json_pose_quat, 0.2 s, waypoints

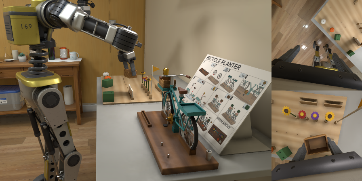R 397 -238 143, 26 -3 -96, -16 -99 -1, 65. L 354 197 381, 0 0 -100, 0 -100 0, 110. Base. Camera -334 -1144 404, 62 73 -30, 76 -65 1
{"right": {"position": [0.397, -0.238, 0.143], "rotation": [0.004, 0.987, -0.083, 0.134], "gripper": 0.065}, "left": {"position": [0.354, 0.197, 0.381], "rotation": [0.000, 1.000, 0.001, 0.000], "gripper": 0.110}, "base": [0.000, 0.000, 0.000]}

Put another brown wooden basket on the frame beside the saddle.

{"right": {"position": [0.379, -0.288, 0.165], "rotation": [0.007, 0.989, -0.071, 0.132], "gripper": 0.055}}
